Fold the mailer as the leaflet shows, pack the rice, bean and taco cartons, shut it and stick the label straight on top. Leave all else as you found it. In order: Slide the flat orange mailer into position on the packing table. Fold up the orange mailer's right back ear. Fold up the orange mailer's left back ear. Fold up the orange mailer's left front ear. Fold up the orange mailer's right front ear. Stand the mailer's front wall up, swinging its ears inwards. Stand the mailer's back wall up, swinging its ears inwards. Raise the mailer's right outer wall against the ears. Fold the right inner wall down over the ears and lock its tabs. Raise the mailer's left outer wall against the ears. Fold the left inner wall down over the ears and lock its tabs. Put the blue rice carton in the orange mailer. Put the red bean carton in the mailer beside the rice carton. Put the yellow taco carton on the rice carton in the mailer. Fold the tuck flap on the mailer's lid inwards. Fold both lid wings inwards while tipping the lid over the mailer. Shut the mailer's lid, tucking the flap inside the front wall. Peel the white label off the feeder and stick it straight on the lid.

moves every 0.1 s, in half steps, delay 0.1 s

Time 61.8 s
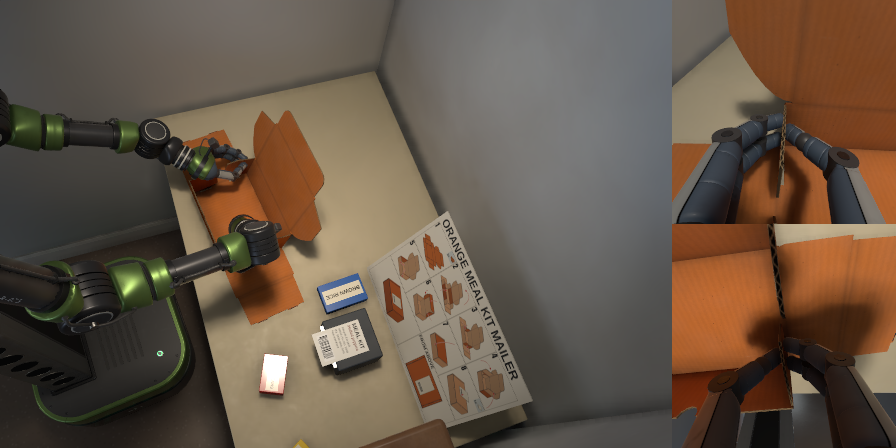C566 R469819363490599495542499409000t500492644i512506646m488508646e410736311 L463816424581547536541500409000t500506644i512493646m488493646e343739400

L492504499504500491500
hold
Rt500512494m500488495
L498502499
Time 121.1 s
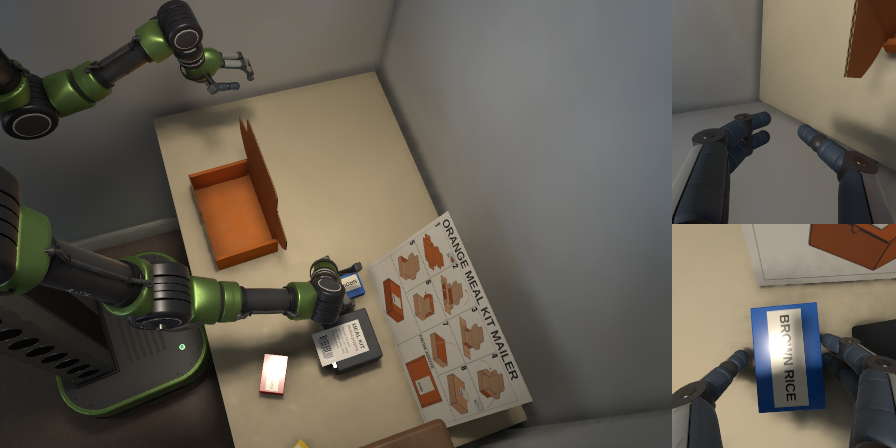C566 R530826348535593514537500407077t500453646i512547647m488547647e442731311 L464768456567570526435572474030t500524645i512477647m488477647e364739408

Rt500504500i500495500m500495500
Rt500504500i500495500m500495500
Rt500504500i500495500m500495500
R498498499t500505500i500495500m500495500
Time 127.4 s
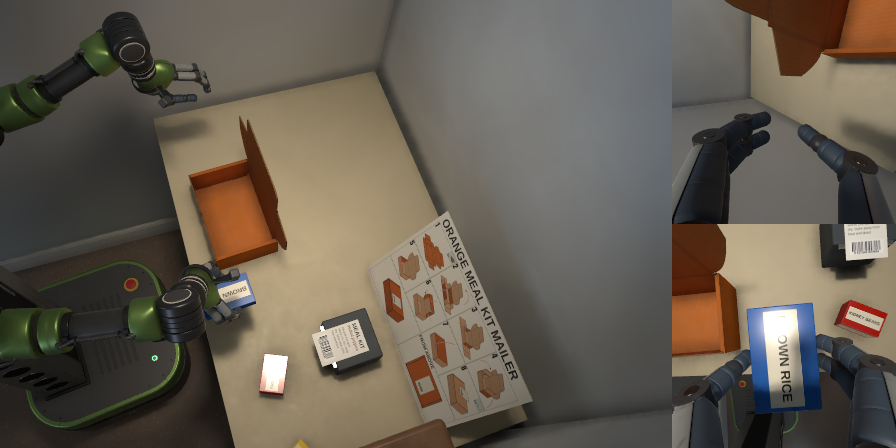C566 R465789329535593514537500407065t500459645i512541647m488541647e366737293 L440767444567570526435572475030t500524645i512477647m488477647e340739397

R489508574
R489516611
R489518627
R489520633
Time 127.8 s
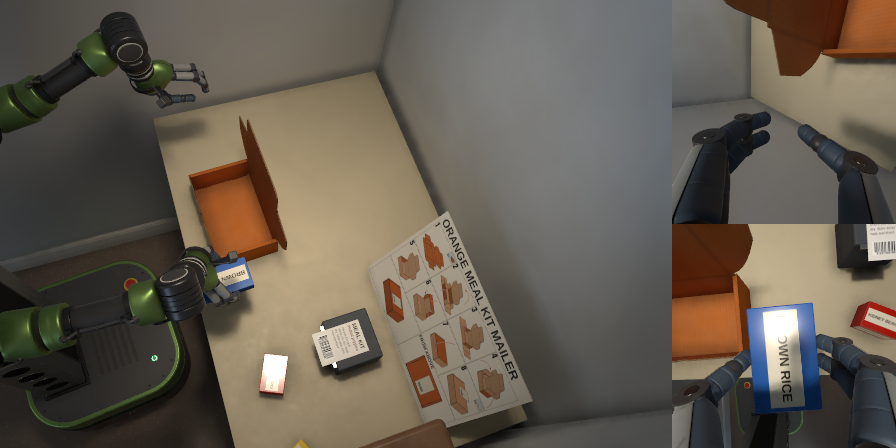C566 R463791344535593513537499407065t500459645i512541647m488541647e369737290 L440766444567570526435572475030t500524645i512477647m488477647e340739397

R488518635
R488518635
R486518634
R485518636
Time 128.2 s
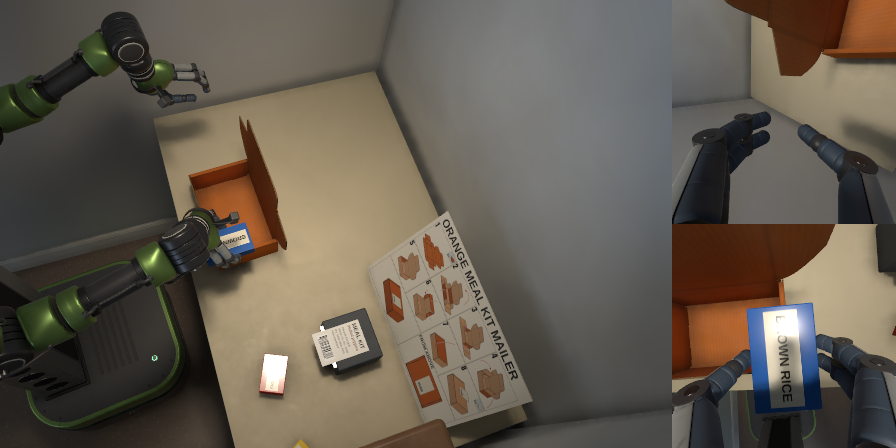C566 R461795367535593513536499407065t500459645i512541647m488541647e379738291 L440766444567570526435572475030t500524645i512477647m488477647e340739397

R485518636
R487518637
R488520630
R488522611
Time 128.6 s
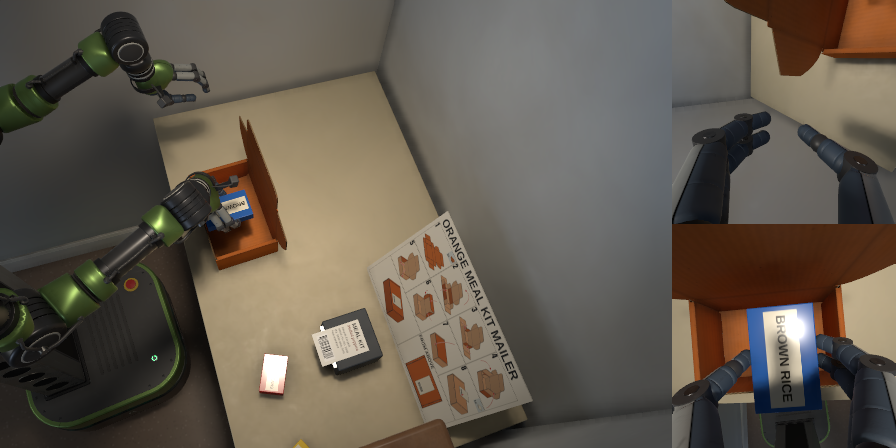C566 R459799390535593513537499407065t500459645i512541647m488541647e390739301 L440766444567570526435572475030t500524645i512477647m488477647e340739397

R490522581
R495516546
hold
R498500504
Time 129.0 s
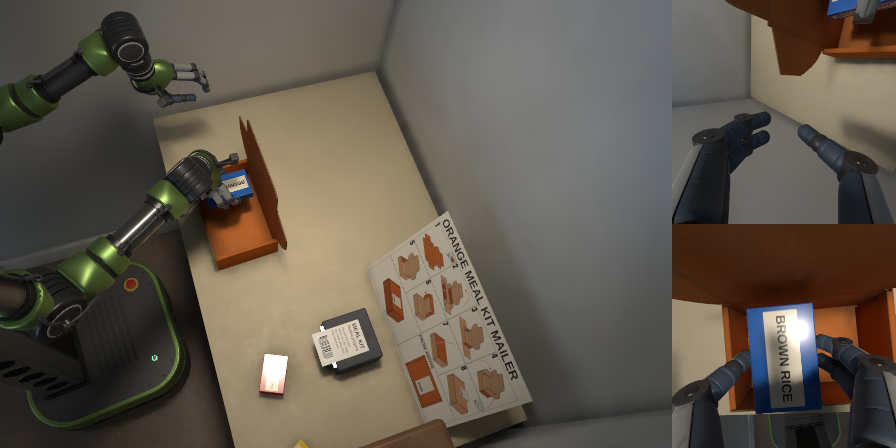C566 R458802401535593513537499407065t500459645i512541647m488541647e394738308 L440766444567570526435572475030t500524645i512477647m488477647e340739396

hold
hold
hold
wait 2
R501498498
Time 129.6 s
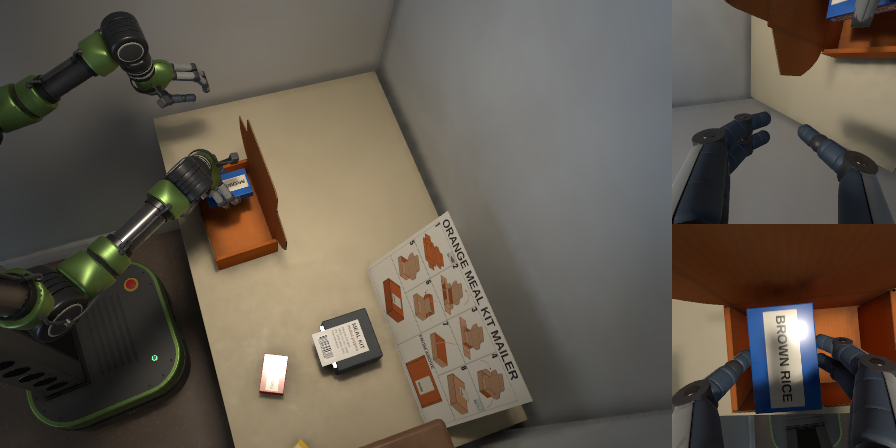C566 R458802401535593514537500407065t500459645i512541647m488541647e394738308 L440766444567570526435572475030t500524645i512477647m488477647e340739396

hold
hold
R499498497
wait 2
R499524497
R501552498
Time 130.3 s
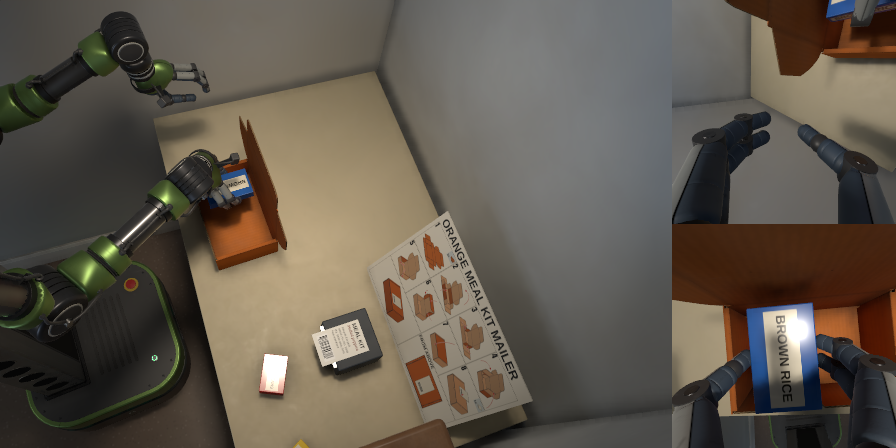C566 R459802401535593514537500407065t500459645i512541647m488541647e394737308 L440766444567570526435572475030t500524645i512477647m488477647e340739396

R501576498
R500580500
R498578499
R496570498
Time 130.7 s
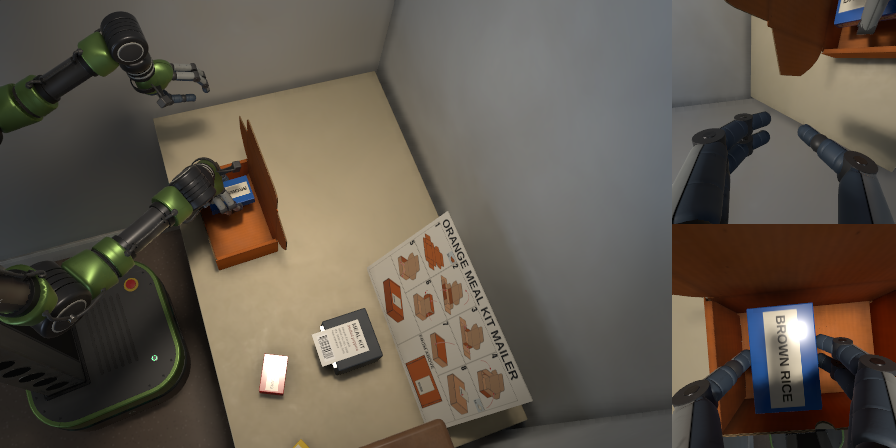C566 R459815401535593513537500407065t500459645i512541647m488541647e397737311 L440766444567570526435572475030t500524645i512477647m488477647e340739397

R496554498
R499538497t500507500i500494500m500494500
R499520497t500502500i500498500m500498500
Rt500499500i500501500m500501500
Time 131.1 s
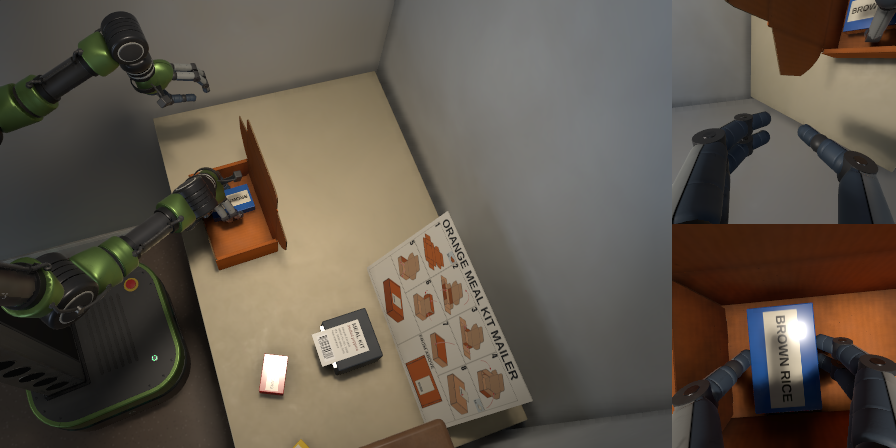C566 R459824401535593513537500407066t500458646i512541647m488541647e399736314 L440766444567570526435572475030t500524645i512477647m488477647e340739396

Rt500498500i500502500m500502500
Rt500497500i500503500m500503500
Rt500496500i500504500m500504500
Rt500496500i500504500m500504500
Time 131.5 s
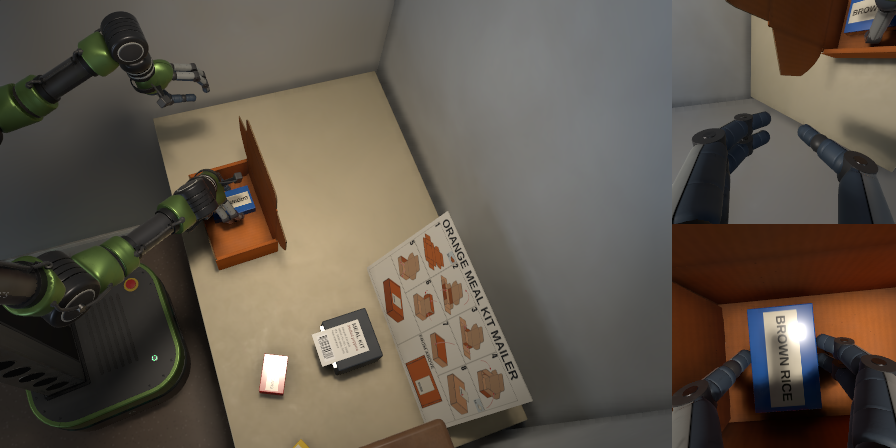C566 R459825401535593514537500407071t500455646i512543647m488543647e399736314 L440766444567570526435572475030t500524645i512477647m488477647e340739396

hold
Rt500499500
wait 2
R498464499 L507500503
R498430499 L516502509
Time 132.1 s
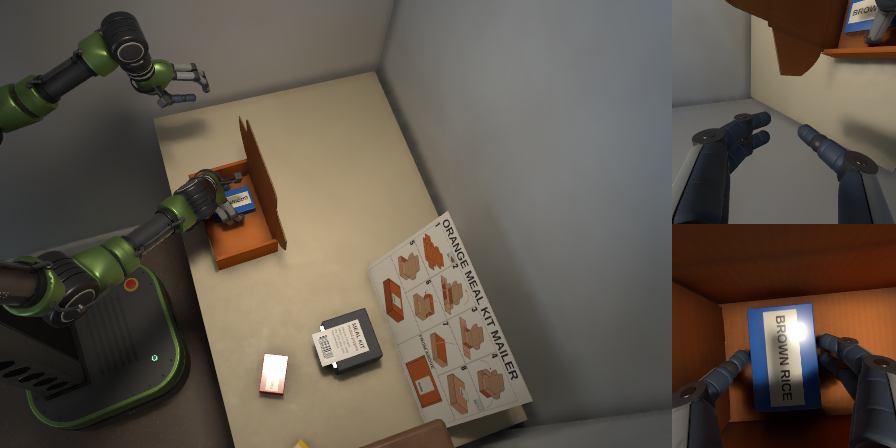C566 R459824401535593514537500407077t500452646i512546647m488547647e399736314 L440767444567570526435572475030t500524645i512477647m488477647e340739397

R498402499 L522506514
R500400491t500498500i500502500m500502500 L522510514
R509418465496490498500 L516508509
R519444429495480498500
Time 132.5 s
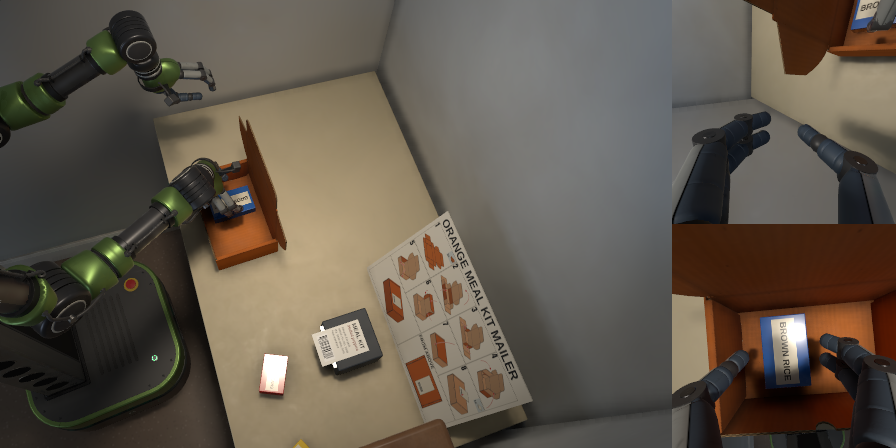C566 R459808400535593514538500407079t500451646i512548647m488548647e395737308 L444768447567570526435572475030t500524645i512477647m488477647e344739398

R528468399491470496500
R530482380491464496500
R533488372488462497500
R534492371488462497500
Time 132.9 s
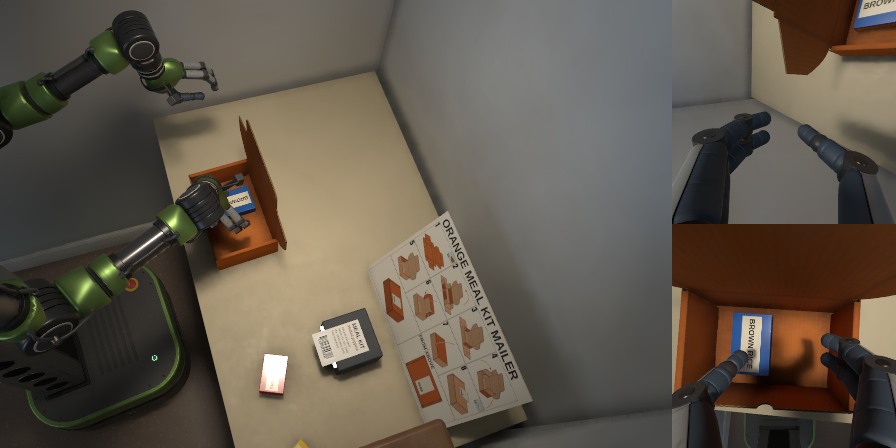C566 R464803381534593516555494417080t500451646i512548647m488548647e391738301 L444768447567570526435572475030t500524645i512477647m488477647e344739399

R536494371488464497500
R535498373488464497500
R535500373489464495500
R536502371487464494500
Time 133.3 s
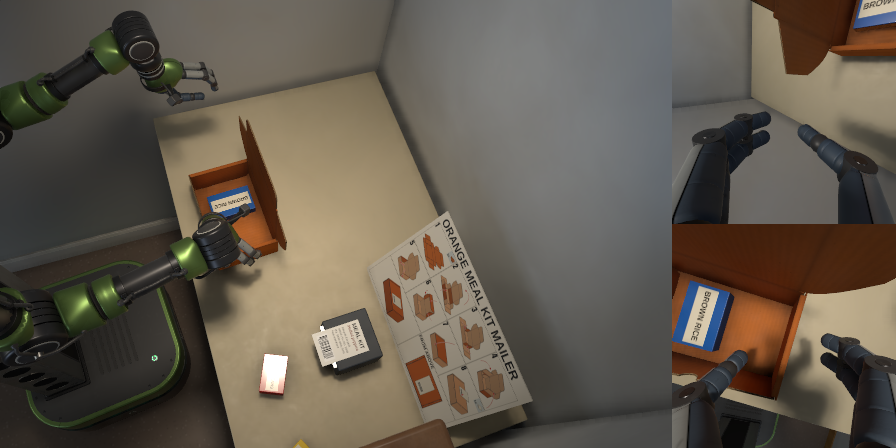C566 R470803360532593518571488431080t500451646i512548647m488548647e389739298 L444768447567570526435572475030t500524645i512477647m488477647e344739399

R536504371486464496500
R536504371486466496500
R538506372488466497500
R538510372488468497500
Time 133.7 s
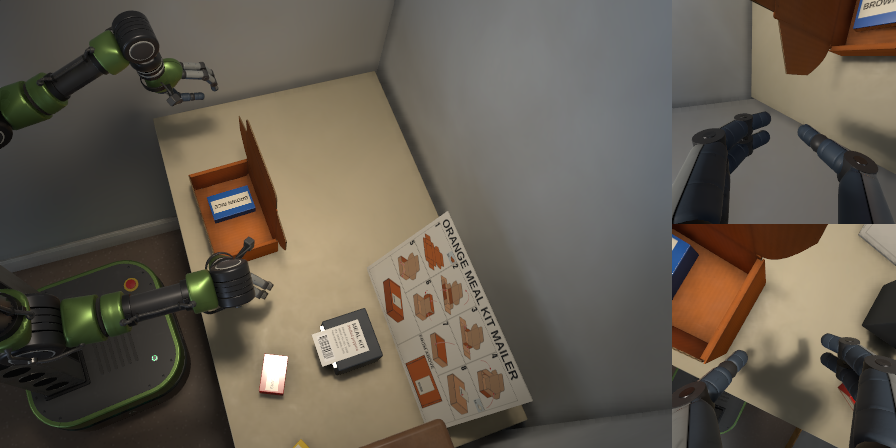C566 R476803338531593519584482448080t500451646i512548647m488548647e390739297 L444768447567570526435572475030t500524645i512477647m488477647e344739399

R538512372488468497500
R538512372488468497500
R538512372488468497500
R538514372488468497500
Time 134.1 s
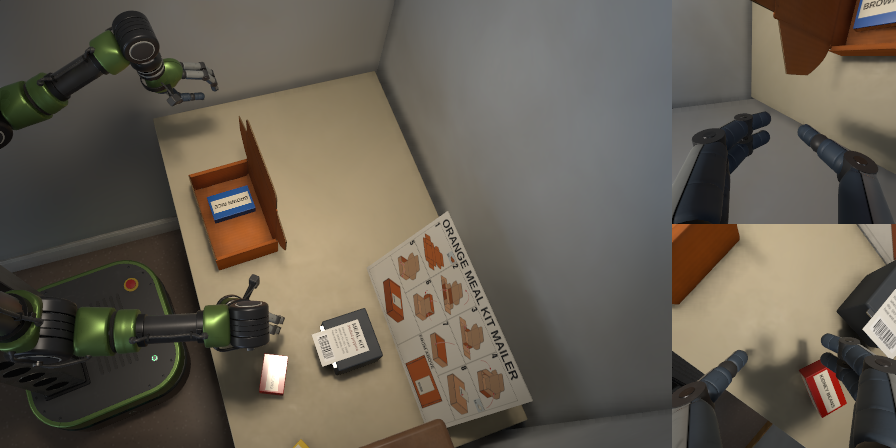C566 R483806317529594520592478466080t500451646i512548647m488548647e397738296 L444768447567570526435572475030t500524645i512477647m488477647e344739399

R538516372488468497500
R538516377488470497500
R531520396488474497500
R524522421491480496500
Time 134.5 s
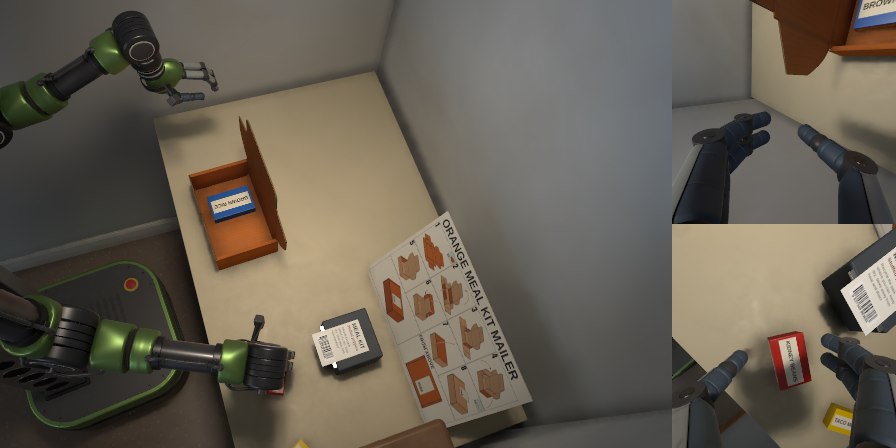C566 R489808296527594519596476484080t500451646i512548647m488548647e406736293 L444768447567570526435572475030t500524645i512477647m488477647e344739399

R514518454495488498500
L497500501
hold
hold
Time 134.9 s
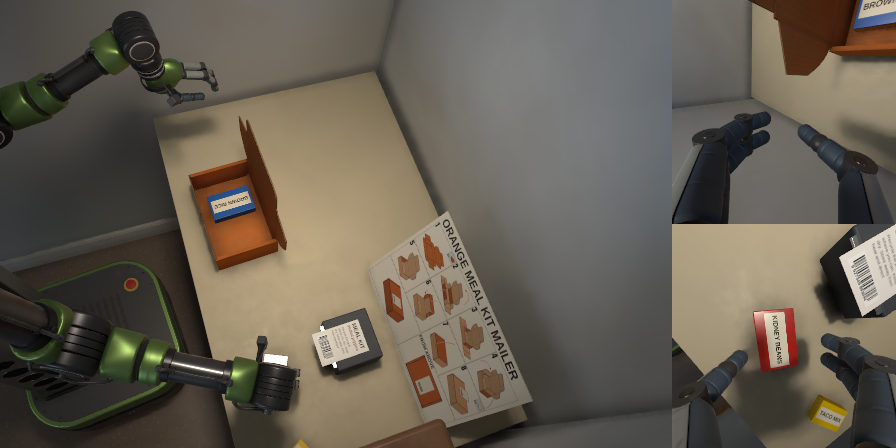C566 R491811290527594519596474490080t500451646i512548647m488548647e409736292 L444768447567570526435572475030t500524645i512477647m488477647e344739399

hold
hold
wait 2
R499498502 L499498502
hold
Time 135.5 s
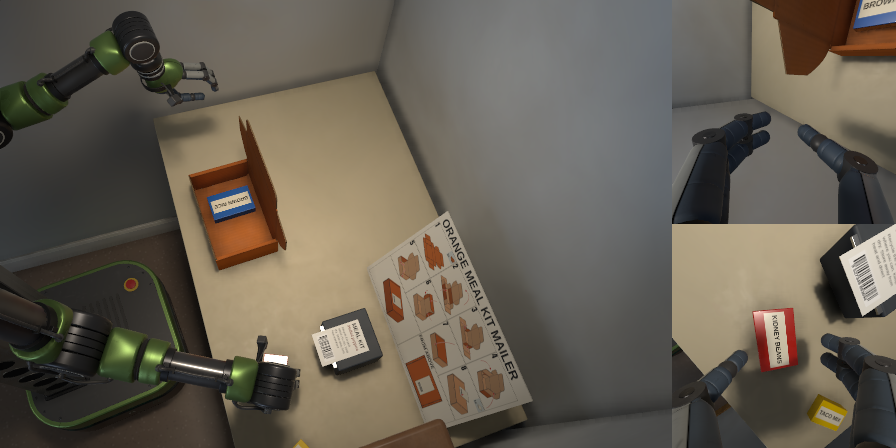C566 R491811290527594519596474490080t500451646i512548647m488548647e409736292 L444768447567570526435572475030t500524645i512477647m488477647e344739399

hold
hold
R495524491 L498500499
R494546484
R493558486
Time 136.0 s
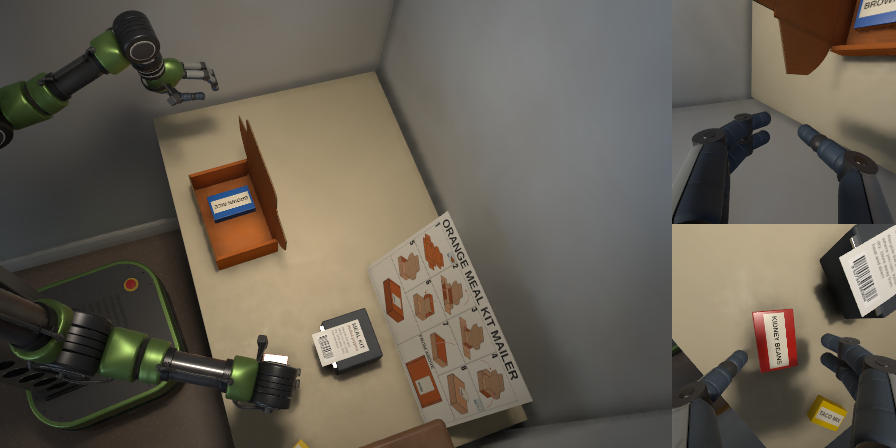C566 R491813290527594519596474490080t500451646i512548647m488548647e410735292 L445768447567570526435572475030t500524645i512477647m488477647e344739399

R498550495
R499536502
R498526504
hold
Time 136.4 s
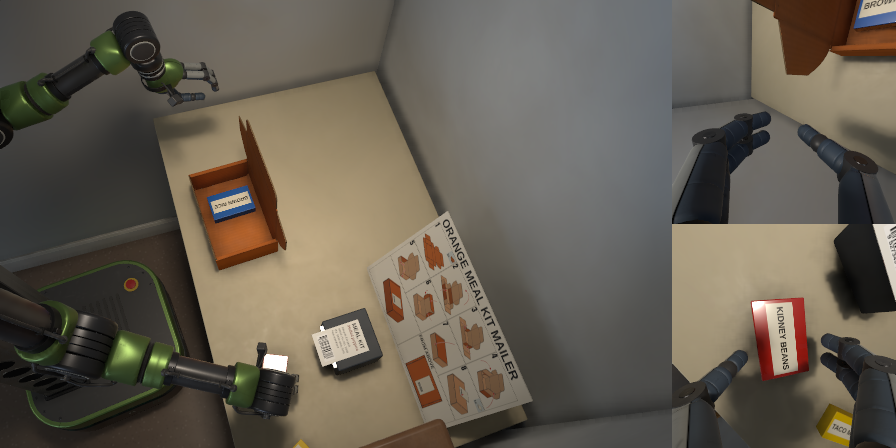C566 R490821289527594519596474490080t500451646i512548647m488548647e412735291 L445768447567570526435572475030t500524645i512477647m488477647e344739399

hold
hold
Rt500504500i500496500m500496500
R497500501500498500500t500505500i500495500m500495500
Rt500505500i500495500
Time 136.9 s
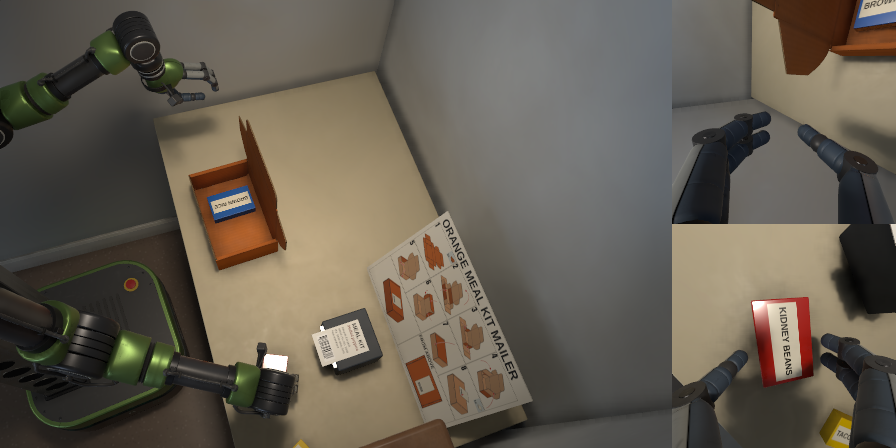C566 R490823289527594519596474490077t500452646i512546647m488546647e413735291 L445768447567570526435572475030t500524645i512477647m488477647e344739399

Rt500505500i500495500m500495500
Rt500505500i500495500m500495500
Rt500505500i500495500m500495500
Rt500505500i500495500m500495500
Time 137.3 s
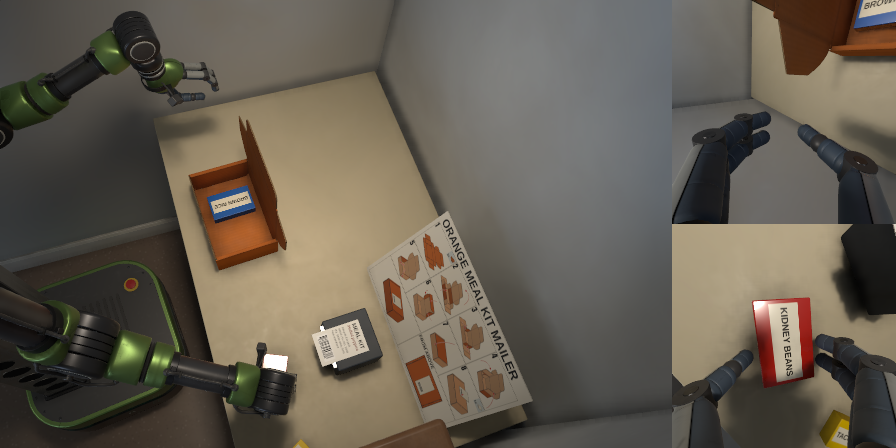C566 R490823289527594519596474491065t500459646i512540647m488541647e413735291 L445768447567570526435572475030t500524645i512477647m488477647e344739399

Rt500505500i500495500m500495500
Rt500505500i500499500m500495500
R498498499t500505500m500495500
Rt500501500i500499500m500499500
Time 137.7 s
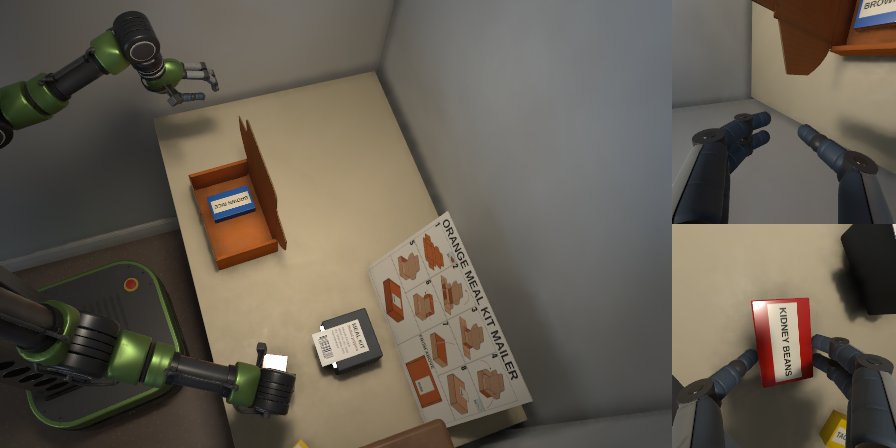C566 R490823289527594519596474491056t500464646i512538647m488536647e413735291 L445768447567570526435572475030t500524645i512477647m488477647e344739399

Rt500503499i500496499m500497499
Rt500507499i500493499m500495499
Rt500509498i500492499m500493499
hold
Rt500509498i500492499m500492499
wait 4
R497496501
hold
hold
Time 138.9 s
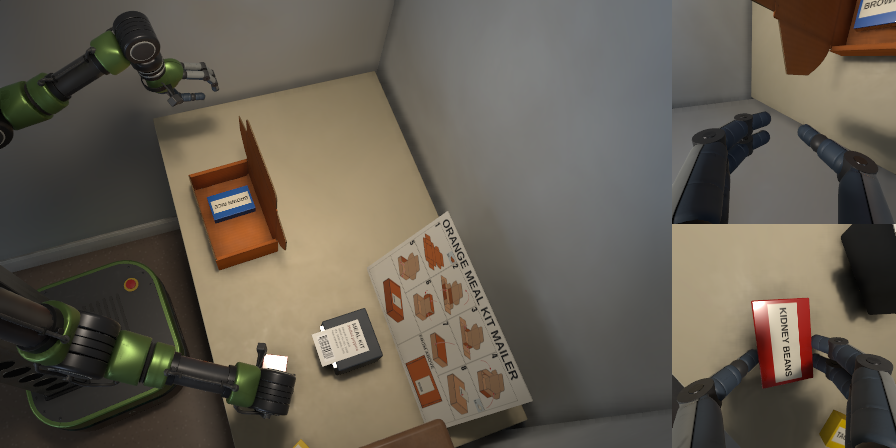C566 R490823289527594519596474491053t500465645i512536646m488535647e413735291 L445768447567570526435572475030t500524645i512477647m488477647e344739399

hold
R497462503500502500500
R495430511500508500500
R491416544500518500500
